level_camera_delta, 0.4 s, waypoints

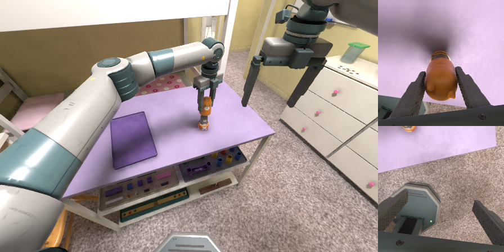R 238 266 351, 0 100 0, 100 0 -3, 128. L 81 449 557, 0 100 1, 80 0 60, 57. Base. Camera 1358, 0 73 69, 100 0 0

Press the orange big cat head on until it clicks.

R500500500500500500500 L498507499499500500490 B500500500
